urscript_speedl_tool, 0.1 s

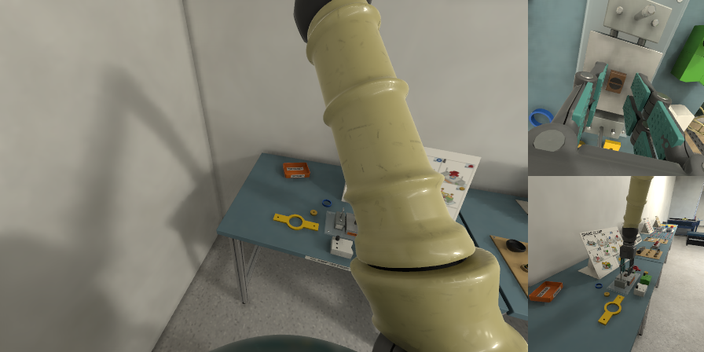R 372 623 519, 0 100 0, -30 0 -95, 32. Base. Camera 698, 0 63 78, 100 0 0

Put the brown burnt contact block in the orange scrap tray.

speedl(in_tool([0.006, 0.000, 0.051, 0.00, 0.00, 0.00]), a=5)
rq_move(182)
set_base([0.000, 0.000, 0.00])
